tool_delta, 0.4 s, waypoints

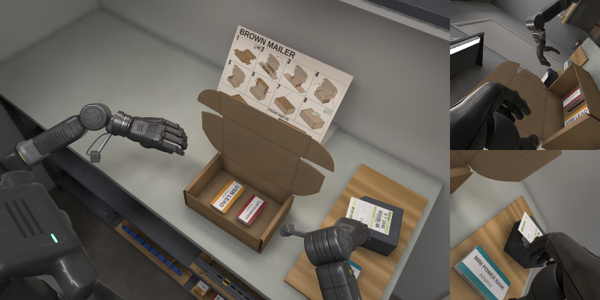R 305 863 360, 31 94 -14, 50 -4 87, 70, tips 15 4 125, 21 89 126, 4 89 126, -13 90 122, -27 87 110. L -130 794 612, 62 77 12, -74 54 40, 32, tips 15 -23 124, 21 -70 126, 4 -71 125, -13 -71 121, -27 -73 110. Base. Camera 1832, 1 79 61, 100 -1 0

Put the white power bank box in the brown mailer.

R501501502505498513500t500500500i500500500m500500500r500500500l499503499 L500500500500500500499t500500500i500500500m500500500r500500500l500500500 B500500500
